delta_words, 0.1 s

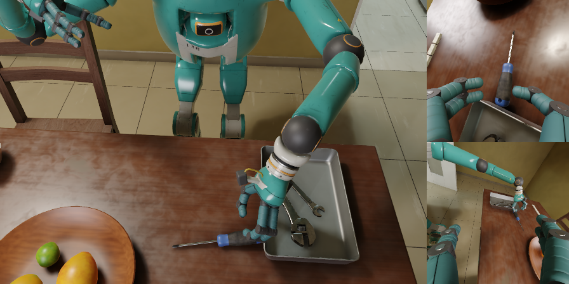R -269 429 683, 85 44 -30, -13 -36 -92, 126, tips 0 -75 146, 12 74 147, -12 74 147. L 68 682 338, -41 83 -38, -22 31 92, 44, tips 0 31 129, 12 -30 131, -12 -30 130. Camera 754, 0 77 64, 100 0 0

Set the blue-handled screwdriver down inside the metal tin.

R right 0 L left 6 down 10 near 4 tipnear 2 cw 6 open 1t500500500i500500500m500500500
